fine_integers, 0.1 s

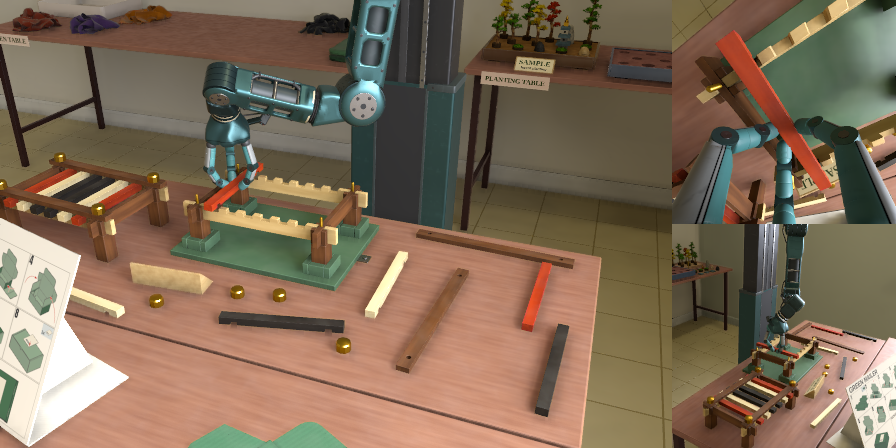R 174 -293 872, 0 1 -100, 87 50 0, 19, tips 0 -16 150, 20 12 153, -13 8 150. Base. Camera 1303 400 1466, -82 -33 -47, -37 93 0
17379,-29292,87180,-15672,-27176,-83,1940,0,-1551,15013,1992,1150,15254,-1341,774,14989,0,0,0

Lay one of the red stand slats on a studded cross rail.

17378,-29298,86872,-15669,-27179,-85,469,0,-1064,14841,608,360,14671,-770,422,14713,-9,0,0
